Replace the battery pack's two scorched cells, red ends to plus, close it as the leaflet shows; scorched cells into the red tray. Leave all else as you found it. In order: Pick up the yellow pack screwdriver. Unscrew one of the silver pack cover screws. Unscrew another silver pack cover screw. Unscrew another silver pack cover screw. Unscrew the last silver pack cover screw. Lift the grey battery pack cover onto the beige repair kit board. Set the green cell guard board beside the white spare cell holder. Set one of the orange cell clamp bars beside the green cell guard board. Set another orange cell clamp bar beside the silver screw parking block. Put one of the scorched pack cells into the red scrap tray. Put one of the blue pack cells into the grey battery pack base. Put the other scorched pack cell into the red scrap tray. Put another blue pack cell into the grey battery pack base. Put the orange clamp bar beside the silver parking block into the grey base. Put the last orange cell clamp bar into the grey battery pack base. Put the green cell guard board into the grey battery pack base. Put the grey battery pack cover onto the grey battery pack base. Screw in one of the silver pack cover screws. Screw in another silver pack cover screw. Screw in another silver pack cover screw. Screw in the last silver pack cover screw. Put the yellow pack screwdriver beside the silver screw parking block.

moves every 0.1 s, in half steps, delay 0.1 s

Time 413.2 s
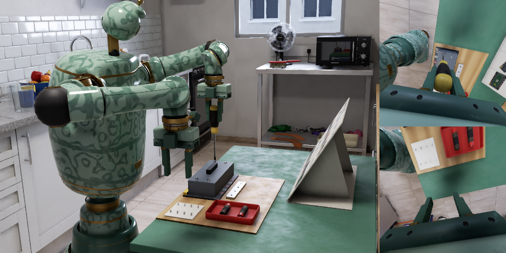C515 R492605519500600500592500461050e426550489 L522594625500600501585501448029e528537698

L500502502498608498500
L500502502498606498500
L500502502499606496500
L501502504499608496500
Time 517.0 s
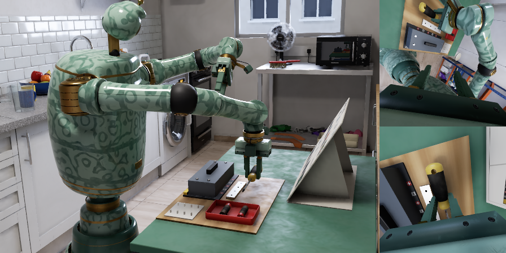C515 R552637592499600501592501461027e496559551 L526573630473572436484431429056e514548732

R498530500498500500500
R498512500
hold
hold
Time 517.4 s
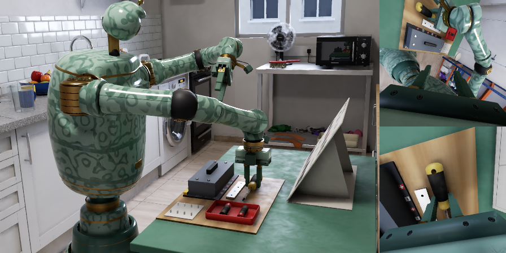C515 R552643592500600500592500462027e496563552 L526573630473572436484431429056e514548732

hold
R498500500
R498504500
R500506500
R500510500500500500500
hold
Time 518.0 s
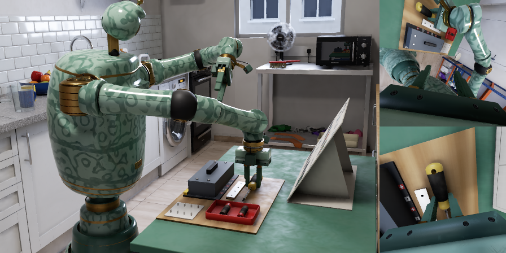C515 R552643592500600501592500462027e496564552 L526572630473572436484431429056e514548732

R500500500
hold
hold
hold
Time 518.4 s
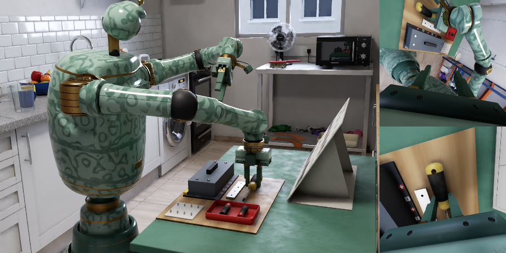C515 R552643592500600501592500462027e496564552 L526573630473572436484431429056e514548732

hold
hold
R498500500500500500510
R498500500500500500507
hold
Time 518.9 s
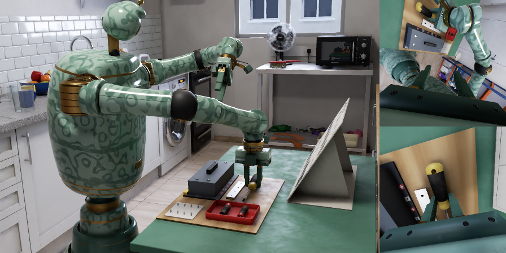C515 R552643592500600501592500462037e496564552 L526573630473572436484431429056e514548732

hold
R500486500
R498458500
R491428494
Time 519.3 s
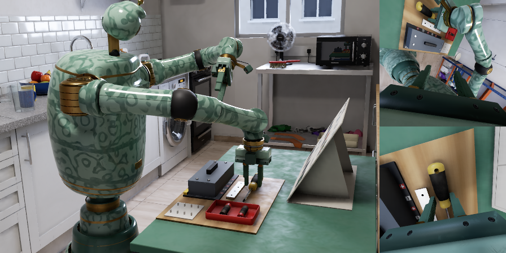C515 R552641592500600501592500462034e496563552 L526573630473572436484431429056e514548732

R477404483
R457402470
R438414456
R424426445
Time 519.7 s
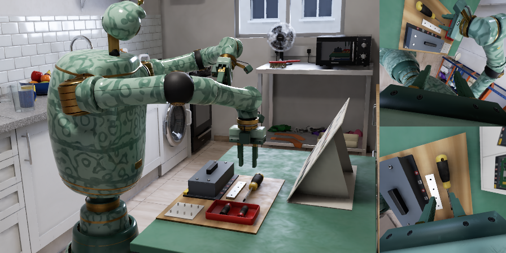C515 R545622587501600501592500462034e493550542 L526573630473572436484431429056e514548732

R417432439
R415438439
R417438439
R426444445498500502500
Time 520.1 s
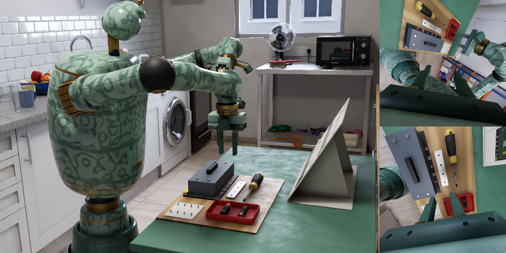C515 R528607574501600501592500462034e481538523 L526573630473572436484431430056e514548732

R441456459
R461472473
R482488488
hold
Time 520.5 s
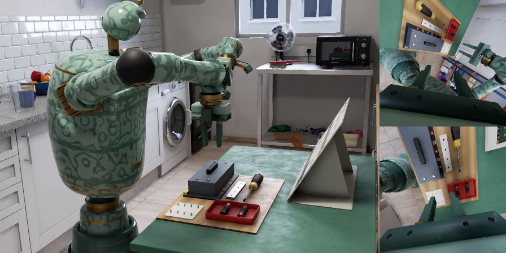C515 R517599566501600500592499461034e470531513 L526573630473572436484431429056e514548732

hold
hold
hold
hold
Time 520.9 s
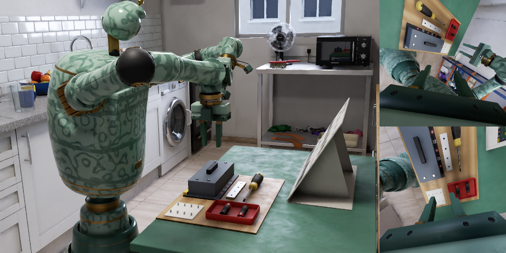C515 R517599566500600500592500461034e469531512 L526573630473572436484431429056e514548732

hold
hold
hold
hold
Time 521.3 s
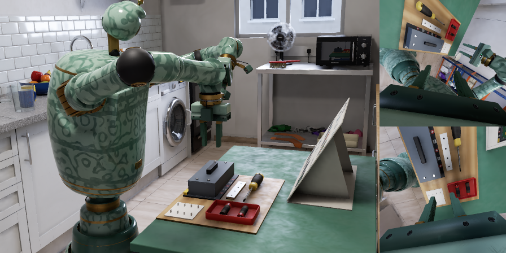C515 R517599566500600500592500461034e469531512 L526573630473572436484431429056e514548732

hold
hold
hold
hold
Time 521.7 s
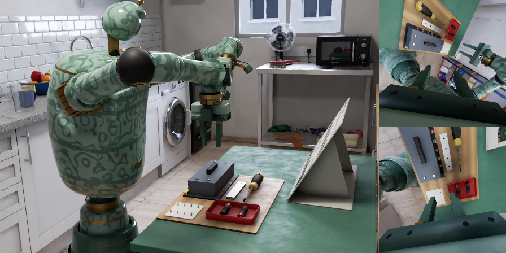C515 R517599566500600500592500461034e469531512 L526573630473572436484431429056e514548732

done
